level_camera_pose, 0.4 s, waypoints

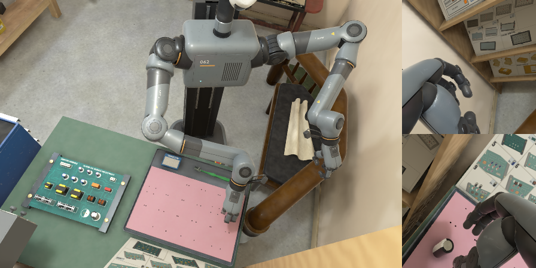R 212 1069 261, -1 100 0, -29 -1 -96, 45, tips 16 16 124, 26 77 125, 6 78 125, -13 40 66. L 563 981 415, 0 100 -1, -36 1 93, 11, tips 17 -28 107, 26 -65 109, 6 -44 75, -13 -40 66. Base. Camera 1164, 7 87 49, 100 -8 0
R553767315499600500471499404045t500500500i500500500m500500500r500500500 L641745354500600499464501593011t500500500i500500500m500500500r500500500 B500500500

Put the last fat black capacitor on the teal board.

R554771315500600499471499404045
